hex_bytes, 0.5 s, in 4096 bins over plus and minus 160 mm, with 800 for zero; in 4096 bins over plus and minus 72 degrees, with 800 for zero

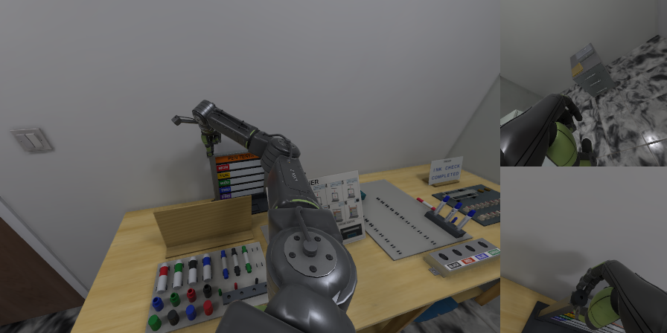R -175 353 702, 1 100 0, -12 0 99, 21, tips 14 28 124, 24 65 125, 6 65 125, -10 41 58, -21 41 52. L -684 327 -408, 3 100 1, 90 -4 43, 19, tips 17 -23 106, 17 -71 108, 6 -44 74, -10 -40 66, -21 -39 60. Base. Head -66 31. Camera 679, 0 52 85, 100 0 0

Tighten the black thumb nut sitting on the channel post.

7FD80780C7FE809C94EE68027F580C80080080080180D8008008008007FA80F7F58027F9804800800800CBD800800800800800800800800800800800800800800800800800800800800
